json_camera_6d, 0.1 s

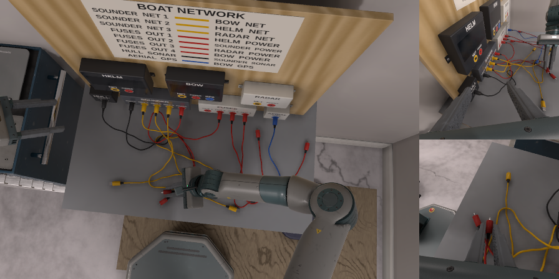R -137 183 1213, -59 20 78, -7 -98 20, 15. L -463 -71 1041, 76 -15 64, 35 92 -20, 77. Base. Camera 1271, 0 -21 -98
{"right": {"position": [-0.137, 0.183, 1.213], "rotation": [-0.806, -0.065, -0.588, -0.069, -0.977, 0.203], "gripper": 0.015}, "left": {"position": [-0.463, -0.071, 1.041], "rotation": [0.554, -0.372, -0.745, 0.348, 0.916, -0.199], "gripper": 0.077}, "base": [0.000, 0.000, 0.000]}

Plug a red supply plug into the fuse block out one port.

{"right": {"position": [-0.137, 0.182, 1.208], "rotation": [-0.805, -0.066, -0.589, -0.070, -0.976, 0.205], "gripper": 0.000}, "left": {"position": [-0.463, -0.071, 1.041], "rotation": [0.555, -0.372, -0.744, 0.348, 0.916, -0.198], "gripper": 0.077}, "base": [0.000, 0.000, 0.000]}
